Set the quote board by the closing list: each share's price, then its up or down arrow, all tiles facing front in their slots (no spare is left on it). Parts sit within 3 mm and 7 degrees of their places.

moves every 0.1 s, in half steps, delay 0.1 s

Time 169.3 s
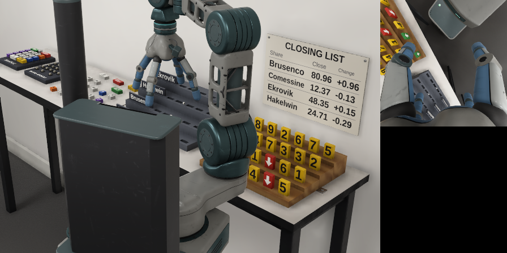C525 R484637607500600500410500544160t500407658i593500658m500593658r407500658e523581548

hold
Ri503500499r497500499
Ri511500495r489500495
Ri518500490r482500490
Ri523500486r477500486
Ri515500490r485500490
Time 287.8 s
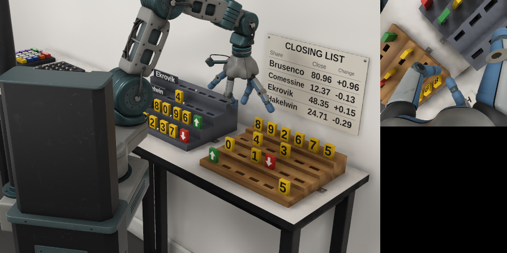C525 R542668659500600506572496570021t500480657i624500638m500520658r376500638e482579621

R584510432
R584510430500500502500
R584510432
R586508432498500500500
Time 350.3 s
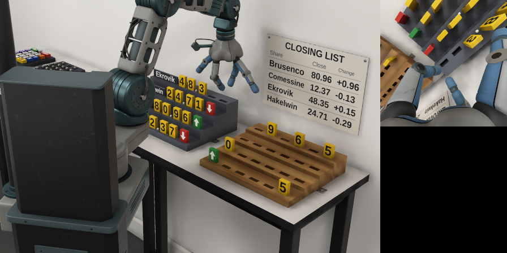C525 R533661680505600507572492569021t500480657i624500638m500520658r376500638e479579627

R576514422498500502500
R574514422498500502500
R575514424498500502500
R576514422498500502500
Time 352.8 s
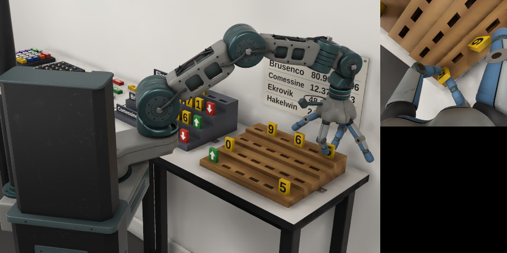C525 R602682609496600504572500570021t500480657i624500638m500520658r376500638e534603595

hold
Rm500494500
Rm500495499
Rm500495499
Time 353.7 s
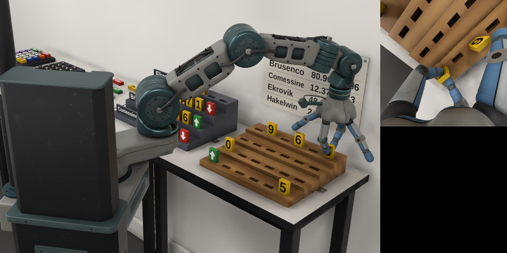C525 R602682609497600504572500570008t500485659i624500638m500513659r376500638e534603595

hold
hold
R500486500
R498468502
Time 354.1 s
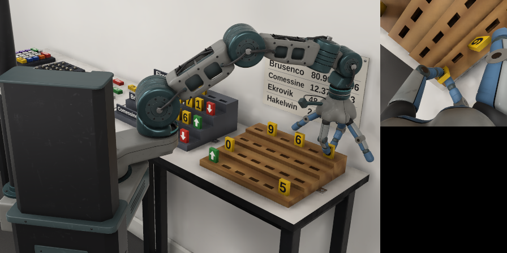C525 R601682609496600504572500570008t500486658i624500638m500513659r376500638e534603595

R493446507
R483436516
R463436538
R441446561
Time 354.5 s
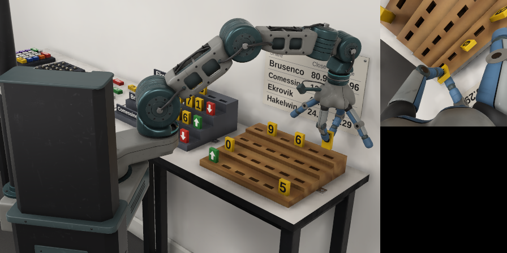C525 R599670612497600504572500570008t500486658i624500638m500513659r376500638e532599595

R426464578
R420480581
R421488583
R421492583e438476547
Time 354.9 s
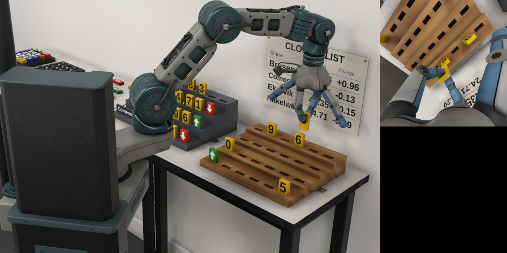C525 R583664628497600504572499570008t500486658i624500638m500513659r376500638e519589603

R419492584e440480547
R419492584
R420492581
R420494581
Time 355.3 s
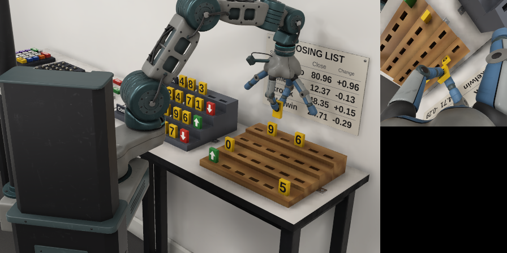C525 R566662646497600504572500570008t500486658i624500638m500513659r376500638e505584613

R421494583
R421492583
R420492581
R420492581
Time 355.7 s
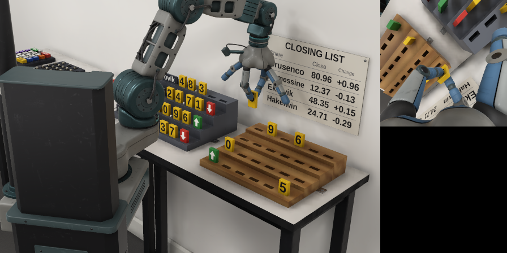C525 R549660663497600504572500570008t500486658i624500638m500513659r376500638e494582620

R421494583
R421494583
R424496578
R429498573
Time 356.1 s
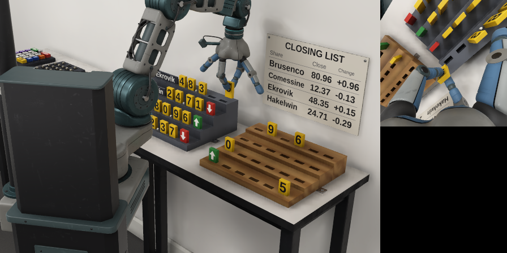C525 R532659681497600504572500570008t500486658i624500638m500513659r376500638e485581627

R442502558
R460506543
R480514522
R493520507
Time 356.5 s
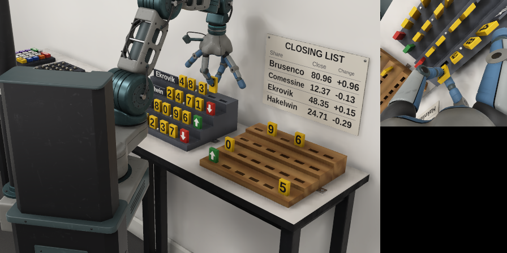C525 R521660692497600504572500570008t500486658i624500638m500513659r376500638e480582633

R498516500
hold
hold
hold
R502504502
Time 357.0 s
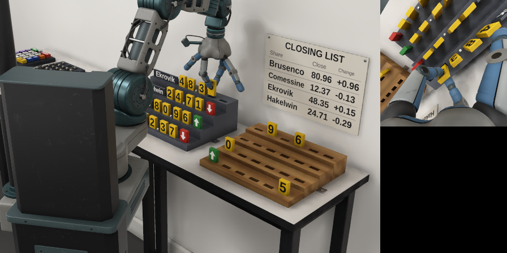C525 R520663692497600504572500570008t500486658i624500638m500513659r376500638e480583634

R503510504
R502514502
R500516500
R500518500
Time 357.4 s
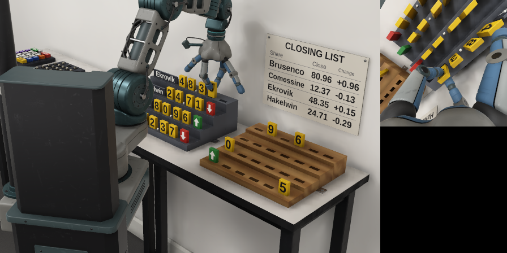C525 R521665693497600504572500570008t500486658i624500638m500513659r376500638e480583635

R500518500
R500512500
hold
hold
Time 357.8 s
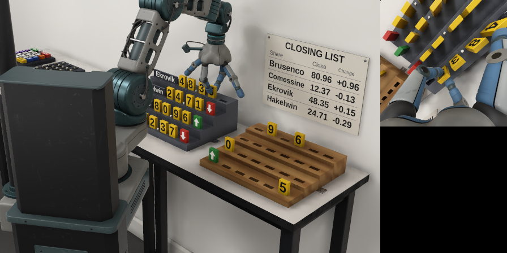C525 R521668693496600504572500570008t500486658i624500638m500513659r376500638e481584635

R500500500t500500499m500499499
Rt500500499
Rt500499500m500501500
Rt500498500m500503500
Rt500495500m500505500
Rt500492500m500508499
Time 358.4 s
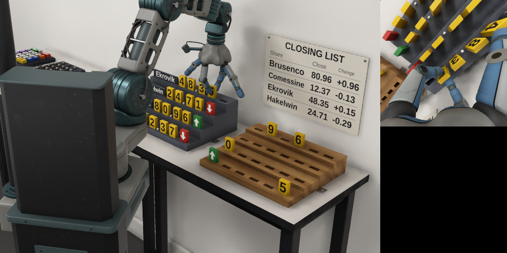C525 R521668693497600504572500570012t500484658i624500638m500515659r376500638e480584635

Rt500496500m500506499
Rt500499500m500503499
Rm500500499
R500494500
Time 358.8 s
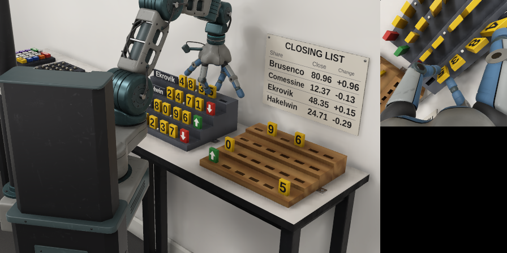C525 R521668693497600504572500570023t500479658i624500638m500521658r376500638e480584635

R500480500
R499460496
R500444488t500501499
R499446465
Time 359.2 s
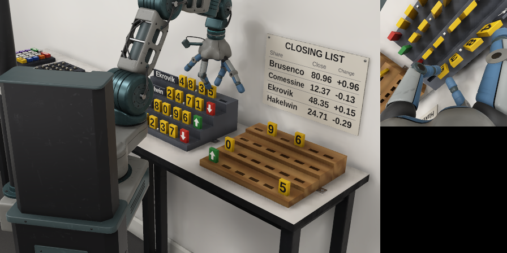C525 R520662692497600504572500570022t500479658i624500638m500520657r376500638e480583634

R498464437498500500500
R497492413498500498500
R496518401
R496536397
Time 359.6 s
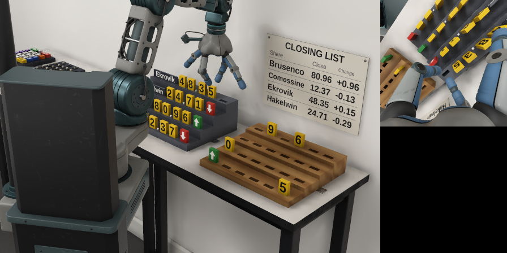C525 R520657678498600504572499570021t500480657i624500638m500520657r376500638e475578625

R498544396496500499500
R496546397
R496546397
R498546396498502498500
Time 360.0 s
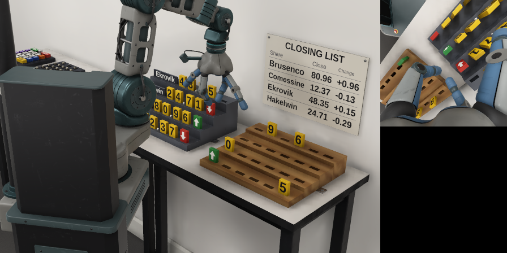C525 R519666656498600502572500570021t500480657i624500638m500520657r376500638e469574614

R496546399
R494546399498500498500
R496548399496500499500
R498546409
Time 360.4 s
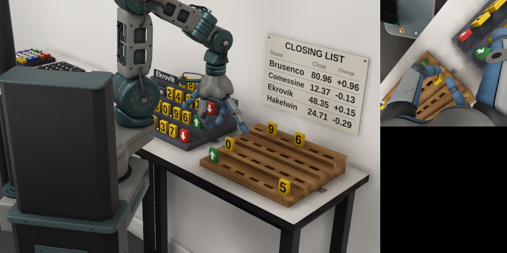C525 R519676634499600502572499570021t500480657i624500638m500520657r376500638e465572606

R498544427e506500499
R498542449e511500514
R498540478498500498500e520502518
R499536496e522502518
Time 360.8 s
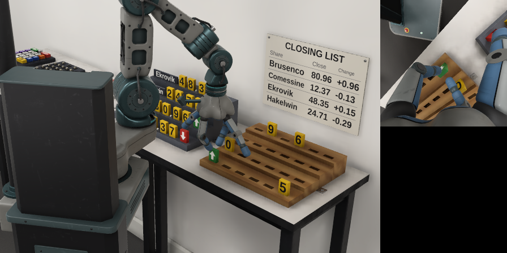C525 R519686620499600501572500569021t500480657i624500638m500520657r376500638e467572604

R500526502e519504515
R500516502e512504508
Re505502503
hold
